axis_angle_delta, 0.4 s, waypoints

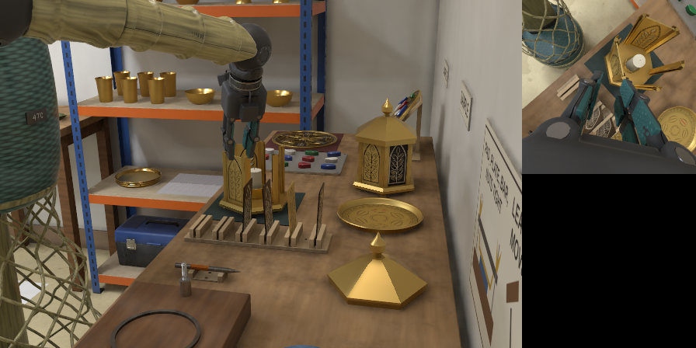R 640 107 182, -25 29 -92, 76 65 0, 30. Base. Camera 1130 -952 502, -37 88 -31, 93 38 -2

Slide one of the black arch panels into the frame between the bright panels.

position: 3.2 -4.8 -0.7; rotation: -0.01 -0.01 -1.00 28.3
base: 0.0 0.0 0.0
